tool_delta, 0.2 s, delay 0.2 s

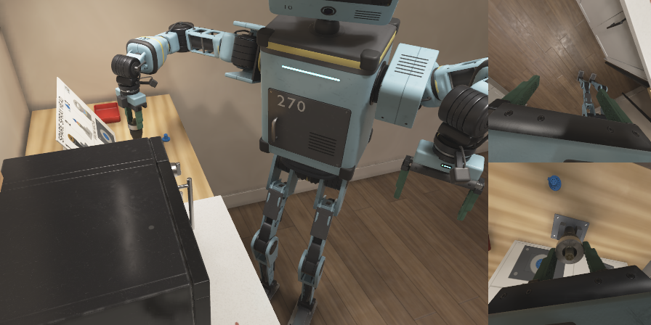R -362 712 1173, 0 100 -1, 74 0 -68, 49. L 390 510 568, 1 100 0, -87 0 49, 110. Base. Camera 1710, 2 60 80, 100 -4 0

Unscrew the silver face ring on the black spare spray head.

R500500500501500399490 L500500500 B500500500
